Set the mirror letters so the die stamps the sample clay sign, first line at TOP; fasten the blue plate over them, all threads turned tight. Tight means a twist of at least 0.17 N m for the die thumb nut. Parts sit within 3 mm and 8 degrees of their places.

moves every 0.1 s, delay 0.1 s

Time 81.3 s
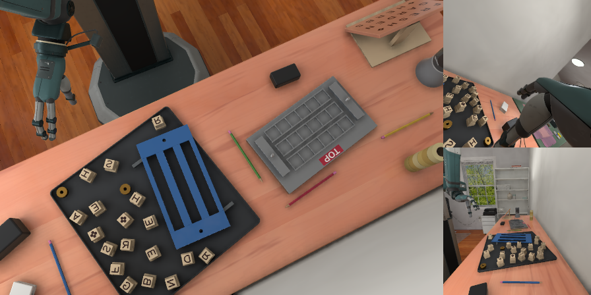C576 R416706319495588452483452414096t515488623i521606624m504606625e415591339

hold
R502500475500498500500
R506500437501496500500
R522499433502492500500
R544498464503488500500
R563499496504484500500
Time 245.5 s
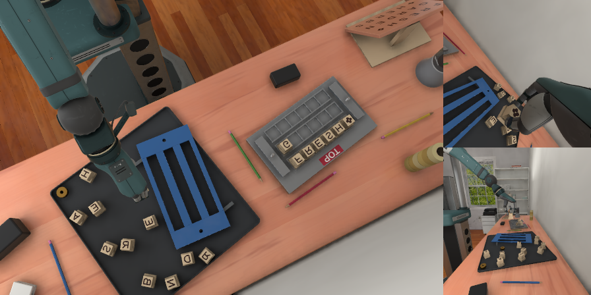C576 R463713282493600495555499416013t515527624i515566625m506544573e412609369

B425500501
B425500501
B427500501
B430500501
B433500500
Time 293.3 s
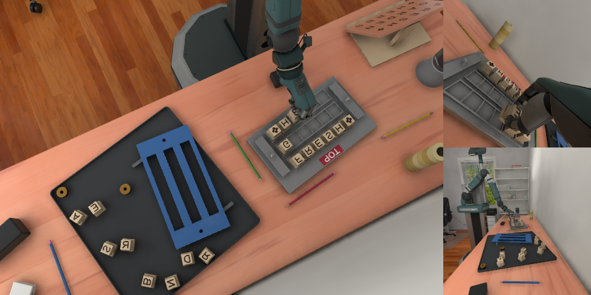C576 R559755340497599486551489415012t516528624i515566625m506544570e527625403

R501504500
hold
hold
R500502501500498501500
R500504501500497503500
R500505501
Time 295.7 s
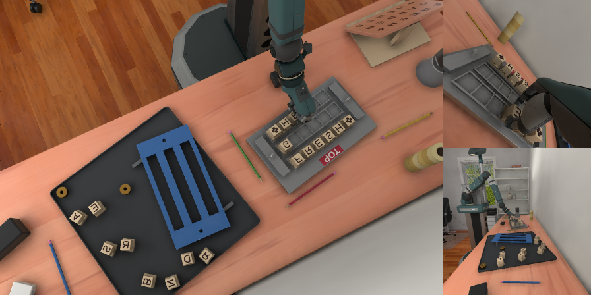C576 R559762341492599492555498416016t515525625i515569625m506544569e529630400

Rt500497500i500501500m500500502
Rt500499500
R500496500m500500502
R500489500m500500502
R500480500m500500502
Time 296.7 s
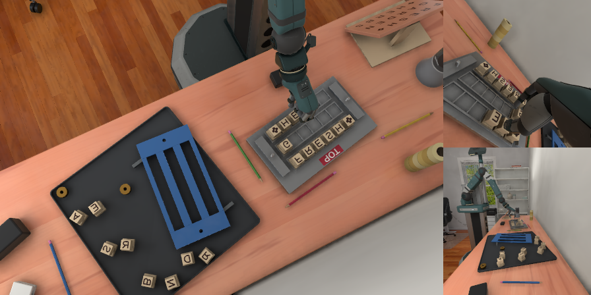C576 R556745336492599493551498414020t515522625i515571625m506544574e524621407

R471462461501509499500
R469463459500510499500
R468464459500509499500
R468465458501509499500
R470467460501508499500
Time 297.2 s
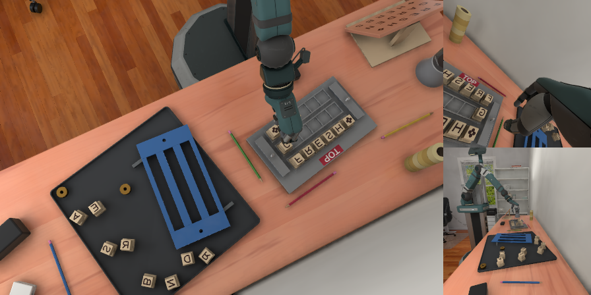C576 R542726316493600495536498407020t515522625i515571625m506544574e516617409

R472470464500507499500
R477476472500506500500
R484483481500504500500
R490490489500502500500
R495496495
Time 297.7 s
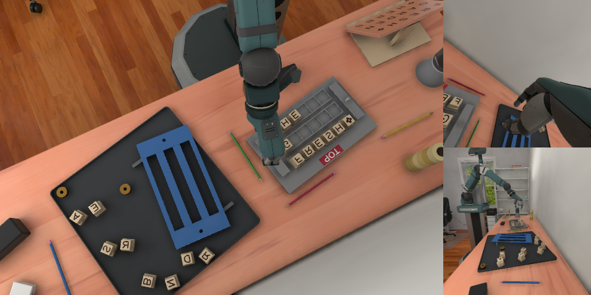C576 R531714302493600498526499403020t515522625i515571625m506544574e511618406

hold
hold
hold
B504500500
B514500500
B529500500
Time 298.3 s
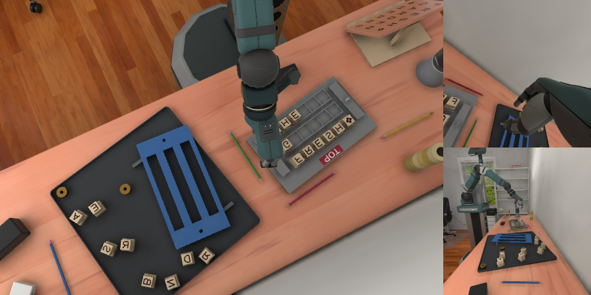C576 R530713301493600497526499403020t515522625i515571625m506544574e510618405

B544500500
B555500500
B561500500
B562500500
B559500500
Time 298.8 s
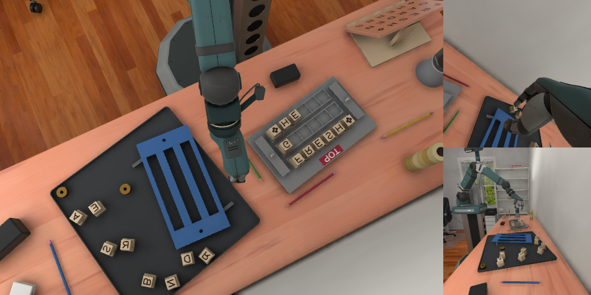C576 R510714291493600497526499403020t515522625i515571625m506544574e490618396

B551500500
B539500500
B525500500
hold
hold
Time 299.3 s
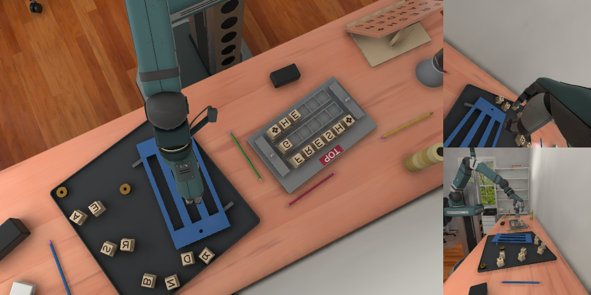C576 R489714280493600497526499403020t515522625i515571625m506544574e469618385

hold
hold
hold
hold
hold
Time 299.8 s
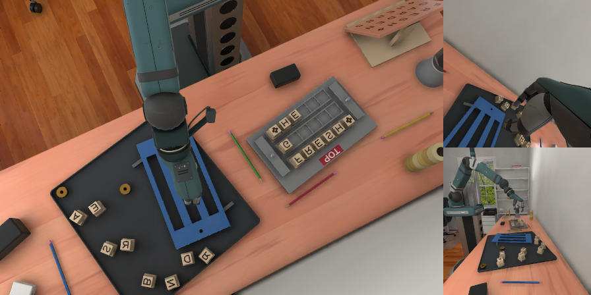C576 R489714280493600497526499403020t515522625i515571625m506544574e469618385

R495504497500501500500t501494499i500507500
R488509492500503500500
R479517486500505499500
R471522480499506499500
R463529476499508499500t500499500
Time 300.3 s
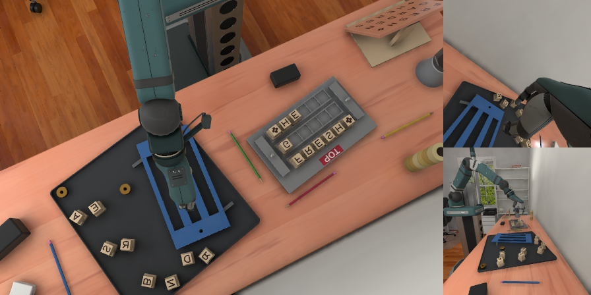C576 R485717277493600498522499403029t515517624i515577625m506544574e468621382

R458532473499509499500
R455534471499509499500
R455534471499508499500
R456535471499508499500
R457535472499508499500
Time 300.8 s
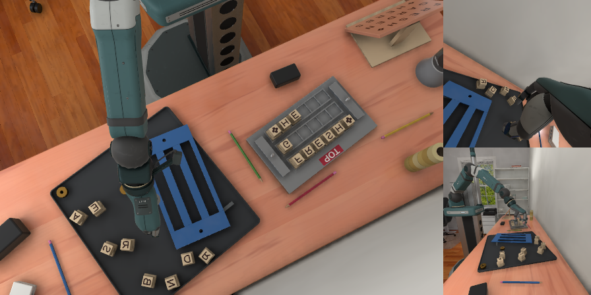C576 R465733264495600498508498400030t515516624i515578625m506544574e461636369

R459534474498507499500
R464533477498506500500
R472533482499505500500
R479533487499504500500
R488528493
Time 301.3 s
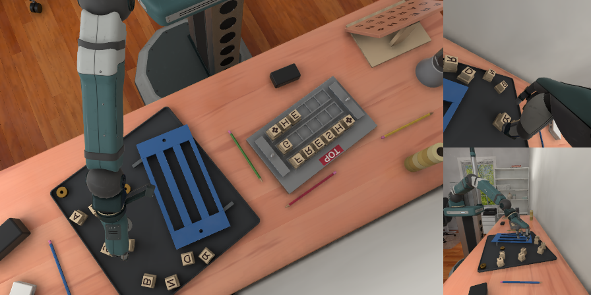C576 R446751251496600498496497400030t515516624i515578625m506544574e453657359

R495521498
R499511500
R500504500
hold
R501499500500500500500
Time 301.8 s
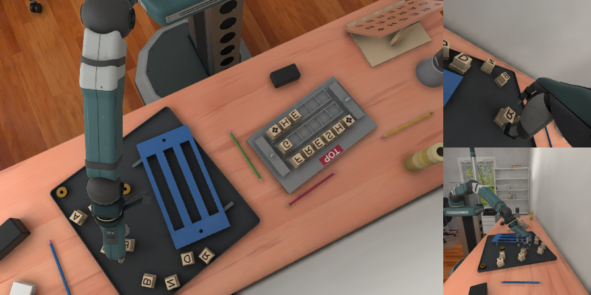C576 R443760249496600497494496400030t515516624i515578625m506544574e451666357

R500500500t500505500i500495500
R500505500
R499510500i500495500
R499513500t500504500i500495500
R499512499i500495500
R500507500t500503500i500495500
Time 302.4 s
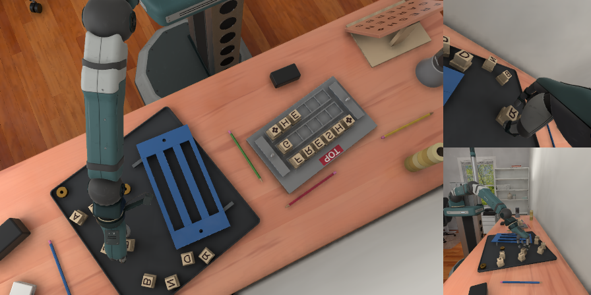C576 R443763249496600497494497400022t516521624i515572625m506544574e451669357

Rt500503500i500495500
R500499500t500503500i500495500
Rt500503500i500495500
Rt499504500i500495500
R500500500500501499500i500499500
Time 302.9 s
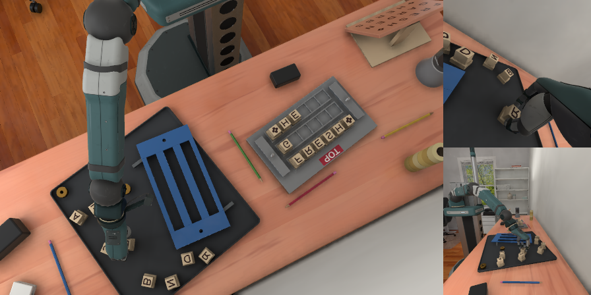C576 R443765249496600497494497400014t516525624i515565626m506544574e451670356

R500500500499504497500t499500500i500499499
R499501500499507494500m500500499
R498501501498513490500t501500500
R497501501497519486500i500499500m500500498
R497501502495523482500
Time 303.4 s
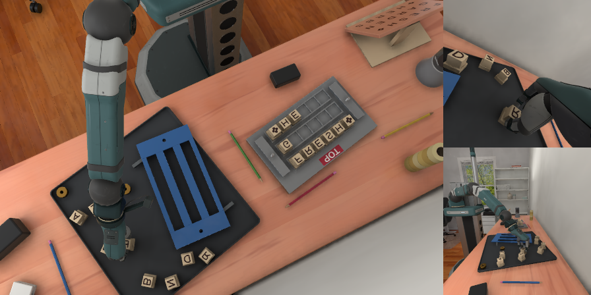C576 R443765249504600495484496401014t515525624i515564625m506544574e451670356

R496501503492526480500
R496502503490526479500
R497502504488525479500
R498502504486521481500
R498502504486517483500
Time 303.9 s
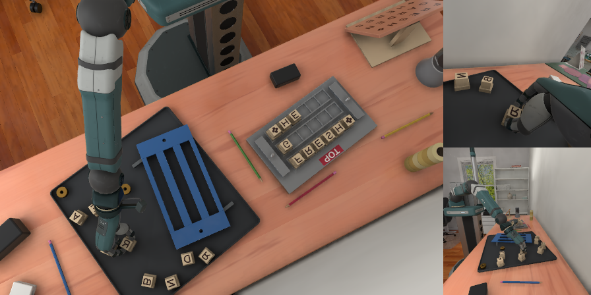C576 R443766249532591474443496418014t515525624i515564625m506544572e449666357

R498502503489512487500
R499502502492508491500
hold
hold
R500500500500500500500
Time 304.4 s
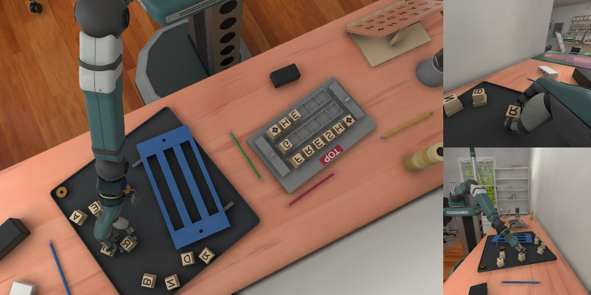C576 R442766250541577452427497432014t515525625i515564625m506544572e448665357

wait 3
Rt500499500i500501500
Rt500496500i500504500
Rt500494500i500506500
Rt500491500i500513500m500500501
Rt500494500
Rm500500502
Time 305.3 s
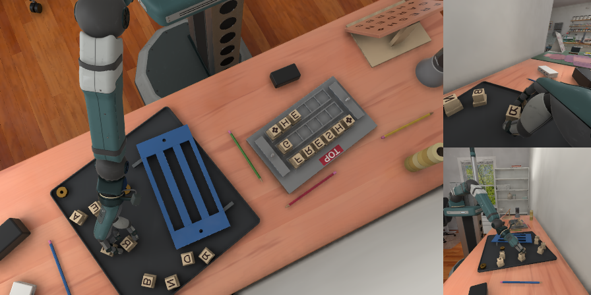C576 R442766250541577452427497432026t515518625i516573625m506544573e448666357

hold
hold
R500498500
R500492500
R500485500501499502500
R500484499507493507500
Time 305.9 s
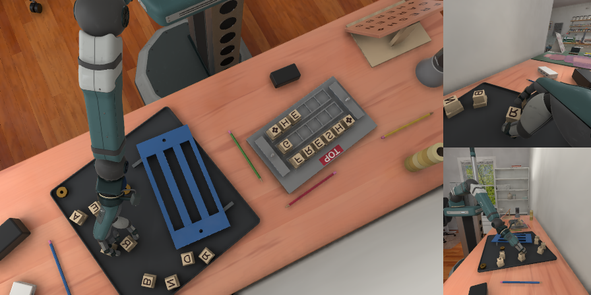C576 R442764249541577452427496432030t515516625i515578625m506544574e448665358

R501487497513487514500
R503491495516479521500
R504495496517472526500
R504498497515467528500
R504498497512465529500
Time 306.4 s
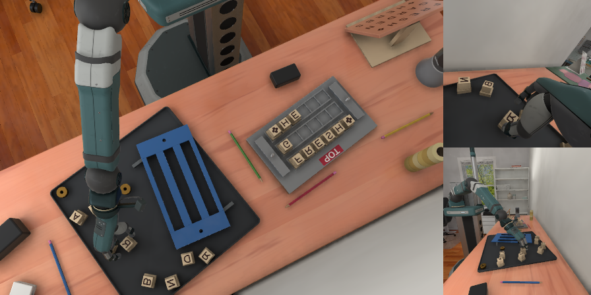C576 R443760249523596483455495411030t515516625i515578625m506544574e449662358

R504499498507464529500
R505500500503463529500
R506500501499463530500
R506501502495464531500
R504502504490466531500
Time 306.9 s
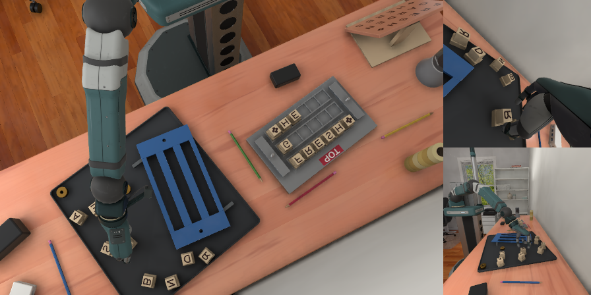C576 R443760249477597491520495402030t515516625i515578625m506544574e452665357

R504503505486470531500
R503503505484475530500
R503504505483480527500
R501503504486486520500
R500502503490492513500
